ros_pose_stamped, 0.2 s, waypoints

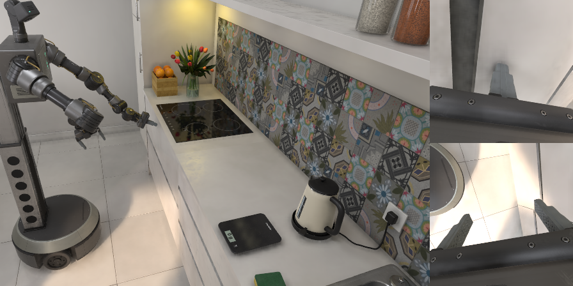R 333 -176 357, 36 19 -91, 93 3 37, 110. L 745 170 262, 88 0 -47, -47 -2 -88, 0. Base. Camera 433 -1916 1323, 30 81 -50, 95 -32 6
right_pose: {position: {x: 0.3333, y: -0.1764, z: 0.3574}, orientation: {x: 0.667, y: 0.716, z: 0.196, w: 0.070}}
right_gripper: {position: 0.1096}
left_pose: {position: {x: 0.7448, y: 0.1698, z: 0.2619}, orientation: {x: -0.612, y: 0.600, z: -0.368, w: 0.362}}
left_gripper: {position: 0.0000}
base: {forward: 0.0000, left: 0.0000, turn_left: 0.000}

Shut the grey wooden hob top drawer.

right_pose: {position: {x: 0.3343, y: -0.1763, z: 0.3571}, orientation: {x: 0.667, y: 0.716, z: 0.196, w: 0.070}}
left_pose: {position: {x: 0.7252, y: 0.1689, z: 0.2628}, orientation: {x: -0.614, y: 0.602, z: -0.364, w: 0.357}}
base: {forward: 0.0001, left: 0.0000, turn_left: 0.000}
